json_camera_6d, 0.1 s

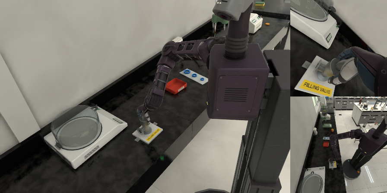R -4 123 1275, 11 79 60, -62 -42 66, 62, tips 13 2 104, 18 77 105, 3 77 105, -10 78 102, -23 77 91. Base. Camera 970, -10 -79 -60
{"arm": {"position": [-0.004, 0.123, 1.275], "rotation": [-0.778, 0.442, -0.446, -0.619, -0.418, 0.665], "gripper": 0.062, "thumb": [0.013, 0.002, 0.104], "index": [0.018, 0.077, 0.105], "middle": [0.003, 0.077, 0.105], "ring": [-0.010, 0.078, 0.102], "little": [-0.023, 0.077, 0.091]}, "base": [0.000, 0.000, 0.000]}

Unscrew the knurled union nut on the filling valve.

{"arm": {"position": [-0.003, 0.129, 1.280], "rotation": [-0.810, 0.419, -0.411, -0.577, -0.440, 0.688], "gripper": 0.063, "thumb": [0.013, 0.001, 0.104], "index": [0.018, 0.077, 0.105], "middle": [0.003, 0.077, 0.105], "ring": [-0.010, 0.077, 0.102], "little": [-0.023, 0.079, 0.091]}, "base": [0.000, 0.000, 0.000]}
